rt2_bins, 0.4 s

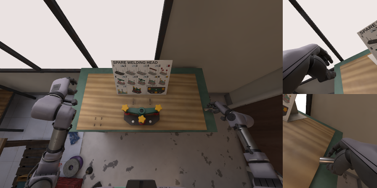R 406 -524 55, 3 23 -97, 100 -1 3, 5, tips 10 33 123, 22 63 125, 5 44 64, -12 42 56, -28 39 52. L 469 380 312, 34 7 -94, -92 -19 -34, 27, tips 15 -26 125, 22 -68 126, 5 -67 125, -11 -40 66, -27 -38 59. Base. Head 0 69. Camera 216 0 853, 36 0 -93, 0 -100 0

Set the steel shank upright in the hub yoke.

0 122 147 135 74 117 132 255 129 129 128 128 128 128 128 128 128 128 128 128 128 129 127 128 128 128 128 128 128 182 128 128 128 128 128 128 128 128 128 128 128 128 128 128 128 128 128 128 128 128
